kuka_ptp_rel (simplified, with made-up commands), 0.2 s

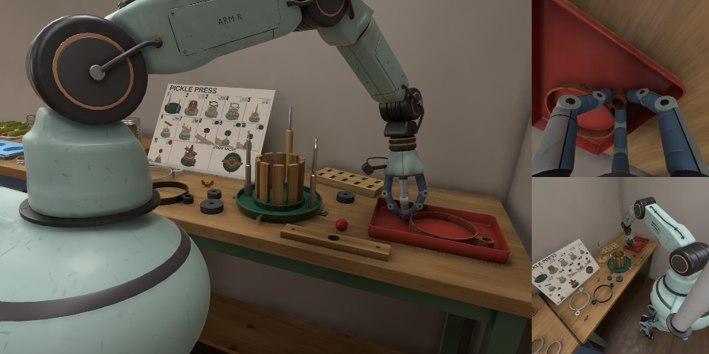R joints 30 62 64 -13 50 -24, 523 -372 21, -10 -19 -98, 99 3 -11, 21, tips 0 -22 146, 16 9 146, -13 8 145. Torso joints 315. Base. Camera -321 -384 366, 86 39 -32, 42 -91 2

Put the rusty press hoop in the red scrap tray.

PTP_REL {A1 0.12, A2 0.07, A3 -0.07, A4 0.35, A5 -0.07, A6 -0.31}
GRIP(27.9)
SET_thumb({thumb_x 0.0, thumb_y -8.2, thumb_z 1.3})
SET_index({index_x 5.6, index_y 3.9, index_z 1.0})
SET_middle({middle_x -5.8, middle_y 5.4, middle_z 1.9})
